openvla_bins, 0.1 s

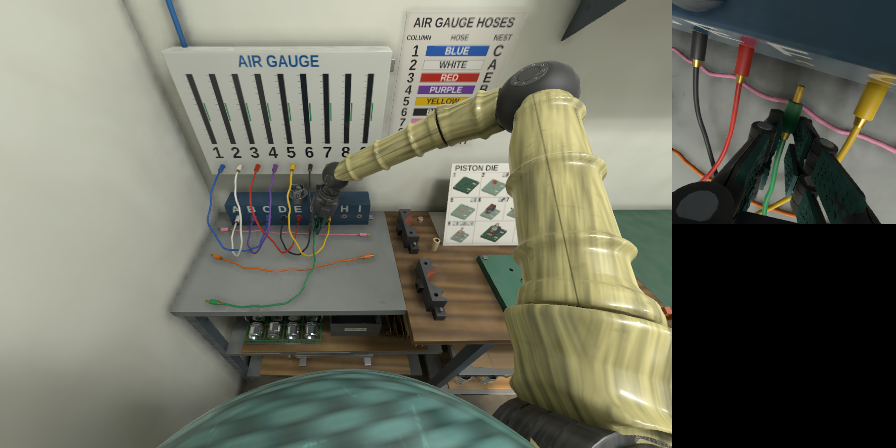R -78 7 902, -33 68 66, 94 23 24, 13. Base. Camera 1564, 0 -71 -70

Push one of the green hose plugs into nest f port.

128 128 128 128 128 128 0 128 128 128
